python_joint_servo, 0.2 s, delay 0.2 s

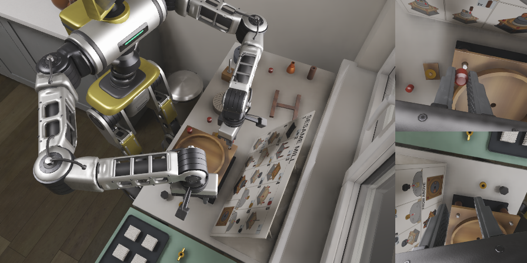R joints 90 41 -88 85 -90 92 -81, 510 -219 232, 0 0 -100, -82 -57 0, 38. L joints 76 18 -86 88 77 -90 79, 452 34 146, 0 1 -100, 17 -99 -1, 18. Torso joints 464. Base. Camera 716 -427 1033, -36 40 -85, 78 62 -3
right.servo_j([1.574, 0.718, -1.533, 1.478, -1.572, 1.607, -1.412])
right.gripper.move(0.038)
left.servo_j([1.333, 0.316, -1.493, 1.535, 1.338, -1.571, 1.382])
left.gripper.move(0.018)
torso.move(0.464)
base.move(0.000, 0.000, 0.000)

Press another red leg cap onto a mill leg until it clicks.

right.servo_j([1.574, 0.720, -1.533, 1.479, -1.571, 1.606, -1.413])
left.servo_j([1.319, 0.301, -1.493, 1.518, 1.328, -1.558, 1.419])
left.gripper.move(0.000)
